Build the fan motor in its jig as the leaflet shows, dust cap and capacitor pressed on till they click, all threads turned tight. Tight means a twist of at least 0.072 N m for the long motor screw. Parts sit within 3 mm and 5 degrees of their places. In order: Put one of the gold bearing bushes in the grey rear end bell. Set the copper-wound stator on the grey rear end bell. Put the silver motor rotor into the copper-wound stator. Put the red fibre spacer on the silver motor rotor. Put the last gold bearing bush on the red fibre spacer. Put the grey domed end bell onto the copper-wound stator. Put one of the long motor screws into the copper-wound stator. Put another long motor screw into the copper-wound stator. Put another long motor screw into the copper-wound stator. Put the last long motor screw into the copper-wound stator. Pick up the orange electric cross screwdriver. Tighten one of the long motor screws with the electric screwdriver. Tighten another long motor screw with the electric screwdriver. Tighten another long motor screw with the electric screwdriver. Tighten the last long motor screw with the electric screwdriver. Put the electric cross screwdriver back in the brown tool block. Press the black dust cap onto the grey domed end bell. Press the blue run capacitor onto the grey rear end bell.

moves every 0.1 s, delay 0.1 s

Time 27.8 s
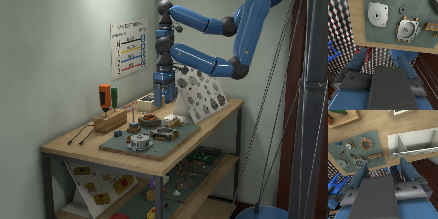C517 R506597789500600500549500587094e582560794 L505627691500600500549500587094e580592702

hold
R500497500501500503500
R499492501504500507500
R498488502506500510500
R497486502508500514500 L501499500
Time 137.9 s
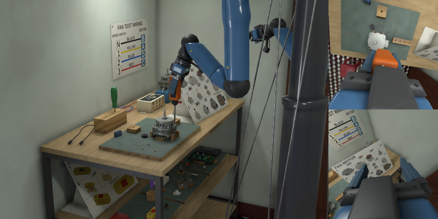C517 R609581814456542580588500548094e667601709 L515625727471595513543500590046e573601659

hold
hold
hold
hold
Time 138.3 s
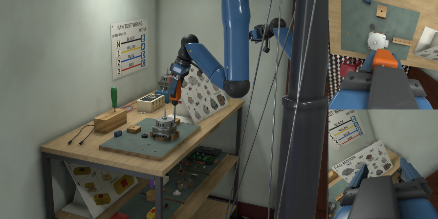C517 R609581814456542580588500548094e667601709 L515625727472595513543500590046e573601659

hold
hold
hold
hold
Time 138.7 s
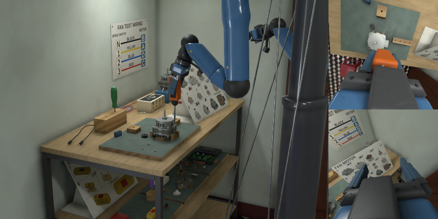C517 R609581814456542580588500548094e667601709 L515625727472595513543500590046e573601659

hold
hold
hold
hold
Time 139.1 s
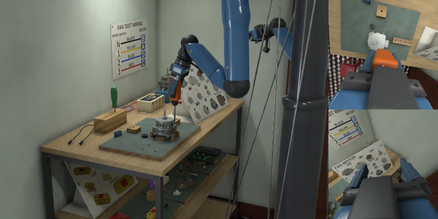C517 R609581814456542580588500548094e667601709 L515625727472595513543500590046e573601659

hold
hold
hold
hold
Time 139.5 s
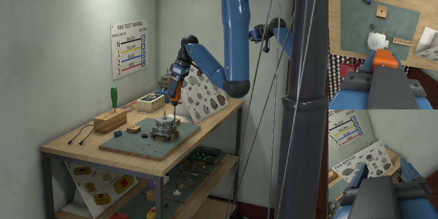C517 R609581814457542580588500548094e667601709 L515626727471595513543500591046e573601659

hold
hold
hold
hold
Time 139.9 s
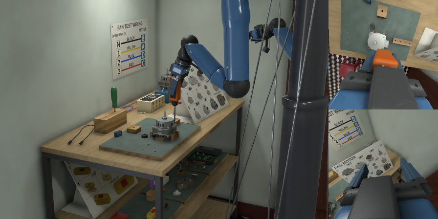C517 R609581814456542580588500548094e667601709 L515626727472595513541500591046e573601659

hold
hold
hold
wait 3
L500504500500499500500
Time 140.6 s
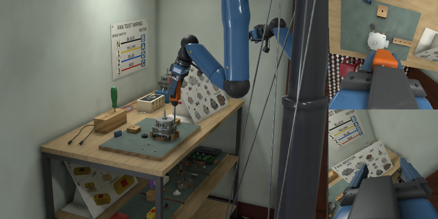C517 R609581814456542580588500548094e667601709 L515626727471595513541500591046e573601659

L500501500500496500500
L499497500500496499500
L500493500
L501489500
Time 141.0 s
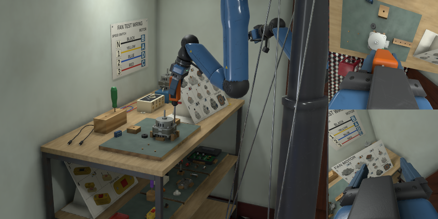C517 R609581814457542580588500548094e667601709 L514626727471595511537500593046e573601659

L501488500
L501492500
hold
L500499500
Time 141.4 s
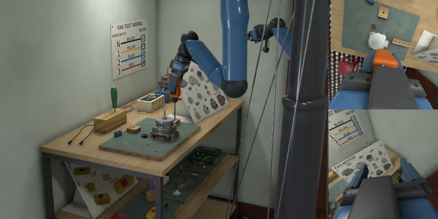C517 R609581814457542580588500548094e667601709 L515622727471595512537500593046e571601661

hold
hold
hold
L502499488500501500500
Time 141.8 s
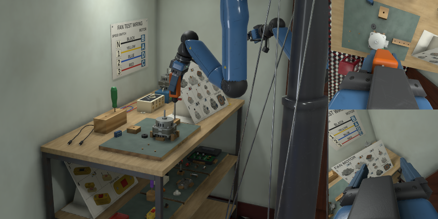C517 R609581814457542580588500548094e667601709 L515622727472595512537500593046e571601661

L503500476500502500500
L497500471500503500500
L489500472500503500500
L482500478500502500500
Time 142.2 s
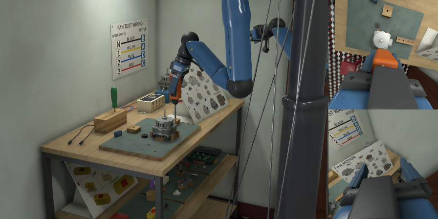C517 R609581814457542580588500548094e667601709 L514622719472595513540500592046e577600656

L480500486499502500500
L487503494
L495505499
L500506500500500501500
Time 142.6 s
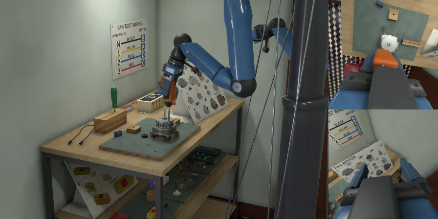C517 R609581814457542580588500548094e667601709 L507623712473595513543500590046e579600658

L502507499
L501508499
L500511500
L499512500
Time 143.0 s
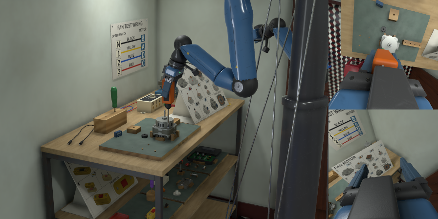C517 R609581814456542580588500548094e667600709 L507624712472595513543500590046e580600657

hold
hold
hold
hold
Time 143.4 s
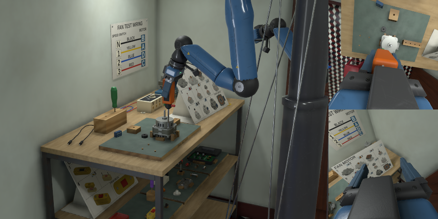C517 R609581814456542580588500548094e667600709 L507625712471595513543500590046e580600657

hold
hold
hold
hold
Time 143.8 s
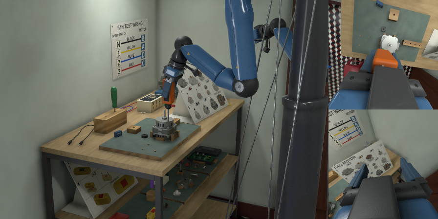C517 R609581814456542580588500548094e667601709 L507625712471595513543500590046e580600657

hold
hold
hold
hold
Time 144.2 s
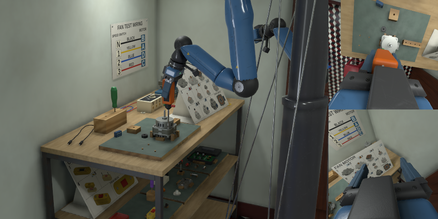C517 R609581814456542580588500548094e667601709 L507625712472595513543500590046e580600657

hold
hold
hold
hold
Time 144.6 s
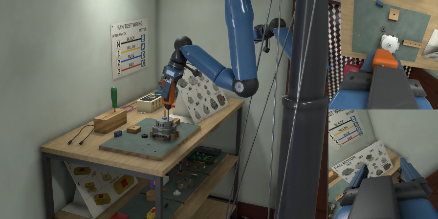C517 R609581814456542580588500548094e667601709 L507625712472595513543500590046e581600657

hold
hold
hold
hold
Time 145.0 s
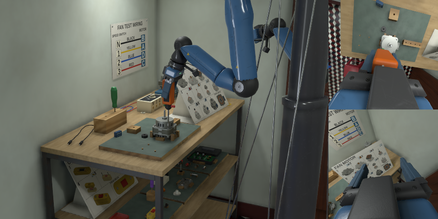C517 R609581814456542580588500548094e667601709 L507625712472595513543500590046e581600657

hold
hold
hold
hold
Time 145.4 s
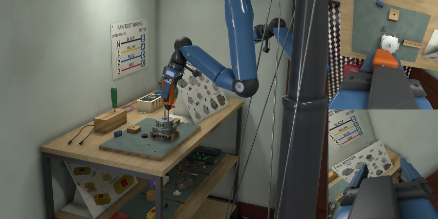C517 R609581814456542580588500548094e667601709 L507626712471595513542500591046e581600657

hold
hold
hold
hold
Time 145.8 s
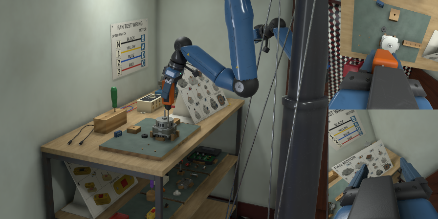C517 R609581814456542580588500548094e667601709 L507626712471595513541500591046e581600657

hold
hold
hold
hold
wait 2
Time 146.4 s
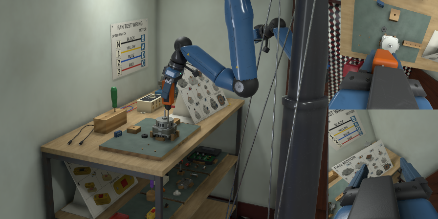C517 R609581814457542580588500548094e667601709 L507626712471595513541500591046e581600657

L500504500500499499500
L500501500500496499500
L499497500500496499500
L499493500
L500488500
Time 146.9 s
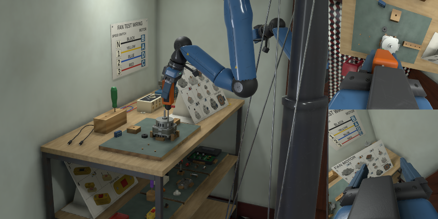C517 R609581814457542580588500548094e667601709 L507626712472595512537500593046e580600657

L501488500
L501492500
hold
hold
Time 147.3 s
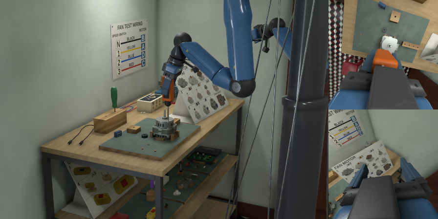C517 R609581814457542580588500548094e667601709 L507621712472595512537500593046e578600658

hold
hold
hold
L489499497500501500500
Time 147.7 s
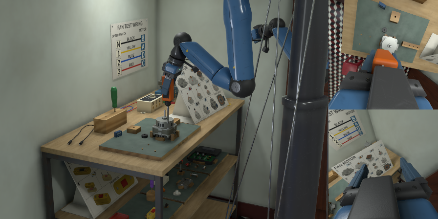C517 R609581814457542580588500548094e667601709 L507622712472595512537500593046e578600658

L478500497500502500500
L473500504499503500500
L473500512499503501500
L479500518500503501500
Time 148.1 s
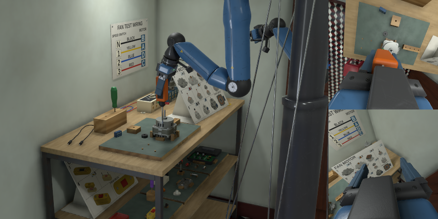C517 R609581814457542580588500548094e667601709 L499622712472595512540500592046e574601663

L487500520
L494502513500501500500
L499504504
L501506499
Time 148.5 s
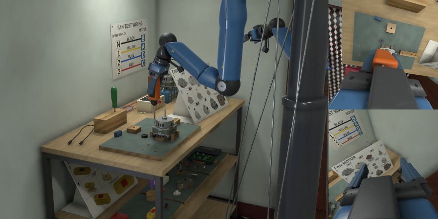C517 R608581814457542580588500548094e667601709 L492623719472595512542501591046e566602669

L501507499
L501508499
L500511499
L500512499
